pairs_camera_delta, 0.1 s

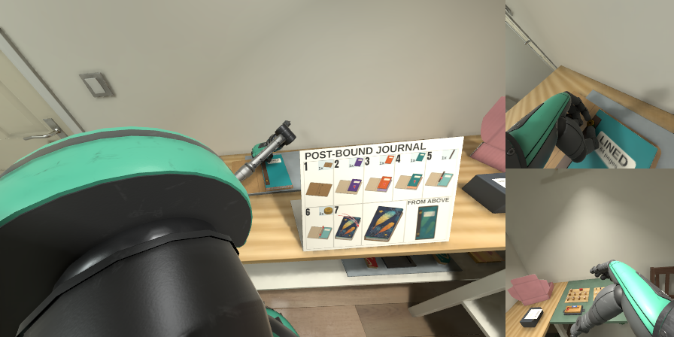R 508 116 -254, 39 -5 92, 92 -8 -39, 96, tips 15 -12 123, 21 106 124, 4 106 125, -13 107 122, -28 104 102. L 44 -35 807, 8 64 76, 93 23 -29, 3, tips 17 -32 106, 19 -58 107, 6 -43 72, -10 -40 64, -21 -39 57. Base. Head 58 38. Camera 532, -8 -75 -65

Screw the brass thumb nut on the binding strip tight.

R: position x=+0 y=+0 z=+0 | L: position x=-1 y=-1 z=+0 rotation rx=+0.7 ry=+6.4 rz=+5.6 grip=-3 thumb thumb_x=+1 thumb_y=-6 thumb_z=-2 index index_x=+1 index_y=+4 index_z=-2 middle middle_x=+0 middle_y=+0 middle_z=-3 ring ring_x=+0 ring_y=+0 ring_z=-3 little little_x=+1 little_y=+0 little_z=-3 | base forward=+0 left=+0 turn_left=+0.0 | head pan=-0.1 tilt=-0.1
